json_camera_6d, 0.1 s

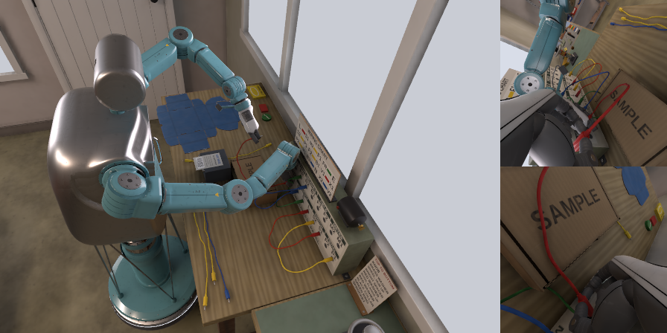R 155 75 1285, 35 81 48, -28 -40 87, 0, tips 18 37 105, 18 58 108, 6 45 63. L 20 -108 1266, 27 57 78, -39 -67 63, 1, tips 17 -35 106, 19 -58 108, 7 -45 63. Base. Camera 1800, 3 -68 -73
{"right": {"position": [0.155, 0.075, 1.285], "rotation": [-0.897, 0.434, -0.086, -0.277, -0.398, 0.875], "gripper": 0.000, "thumb": [0.018, 0.037, 0.105], "index": [0.018, 0.058, 0.108], "middle": [0.006, 0.045, 0.063]}, "left": {"position": [0.020, -0.108, 1.266], "rotation": [-0.879, 0.475, -0.037, -0.391, -0.674, 0.627], "gripper": 0.001, "thumb": [0.017, -0.035, 0.106], "index": [0.019, -0.058, 0.108], "middle": [0.007, -0.045, 0.063]}, "base": [0.000, 0.000, 0.000]}

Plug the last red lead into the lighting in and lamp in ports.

{"right": {"position": [0.165, 0.073, 1.284], "rotation": [-0.896, 0.436, -0.081, -0.273, -0.399, 0.875], "gripper": 0.000, "thumb": [0.020, 0.053, 0.096], "index": [0.022, 0.040, 0.097], "middle": [0.006, 0.044, 0.063]}, "left": {"position": [0.020, -0.108, 1.266], "rotation": [-0.879, 0.475, -0.037, -0.391, -0.674, 0.627], "gripper": 0.000, "thumb": [0.018, -0.040, 0.104], "index": [0.020, -0.052, 0.105], "middle": [0.007, -0.045, 0.062]}, "base": [0.000, 0.000, 0.000]}
